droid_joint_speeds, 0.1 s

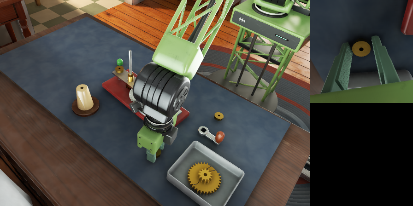R joints -10 55 75 0 50 -94, 1019 174 15, 0 0 -100, -97 -25 0, 35. Torso joints 583. Camera 1302 413 606, -51 -46 -73, -71 71 5

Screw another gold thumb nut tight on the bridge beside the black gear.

[0.00, 0.00, 0.00, 0.00, 0.00, 0.00, 1.00, 0.000]
